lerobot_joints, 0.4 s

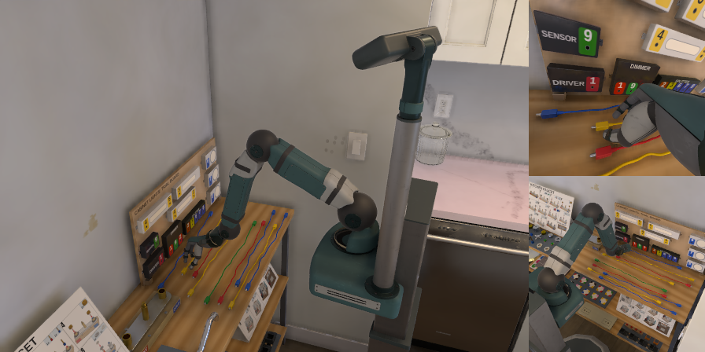R joints -1 56 110 -32 39, 643 48 887, 25 38 -89, 88 -48 4, 15, tips 15 26 124, 15 67 125, 6 43 74. Torso joints 752. Camera -151 1131 1940, 36 -81 -47, -91 -41 0
{"j1.pos": -1.4, "j2.pos": 55.9, "j3.pos": 109.8, "j4.pos": -32.3, "j5.pos": 38.6, "grip.pos": 15, "thumb_x.pos": 14.8, "thumb_y.pos": 25.8, "thumb_z.pos": 124.5, "index_x.pos": 15.1, "index_y.pos": 67.2, "index_z.pos": 125.3, "middle_x.pos": 6.1, "middle_y.pos": 43.4, "middle_z.pos": 74.2, "t1.pos": 751.9}

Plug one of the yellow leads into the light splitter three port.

{"j1.pos": -2.5, "j2.pos": 59.9, "j3.pos": 105.7, "j4.pos": -32.2, "j5.pos": 38.6, "grip.pos": 15, "thumb_x.pos": 14.9, "thumb_y.pos": 25.7, "thumb_z.pos": 124.5, "index_x.pos": 15.4, "index_y.pos": 68.0, "index_z.pos": 125.8, "middle_x.pos": 6.1, "middle_y.pos": 43.3, "middle_z.pos": 74.2, "t1.pos": 752.0}
